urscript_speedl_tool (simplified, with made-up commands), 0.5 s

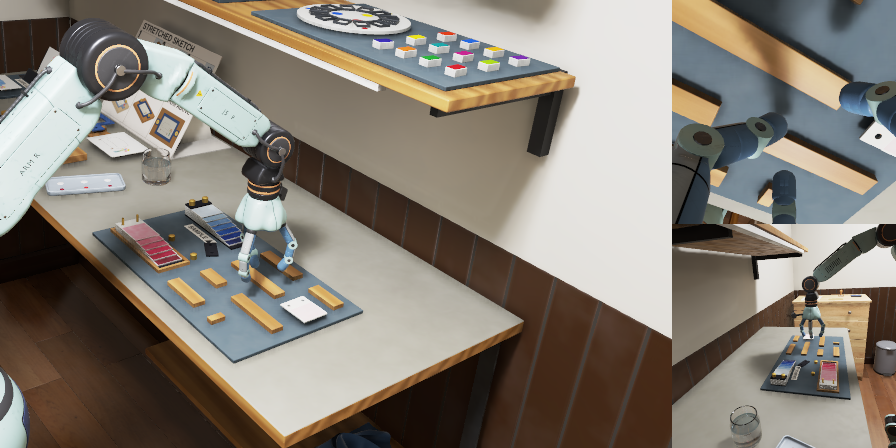R -74 763 1338, -2 100 2, 65 2 -76, 51, tips 0 -6 145, 41 23 147, -41 24 147. Base. Camera 833, 5 44 90, 99 -10 0

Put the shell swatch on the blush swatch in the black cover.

speedl(in_tool([0.045, 0.149, 0.031, -0.03, -0.01, 0.00]), a=5)
rq_move(163)
set_thumb([0.000, 0.000, 0.000])
set_index([0.000, 0.000, 0.000])
set_middle([0.000, 0.000, 0.000])
set_base([0.000, 0.000, 0.000])
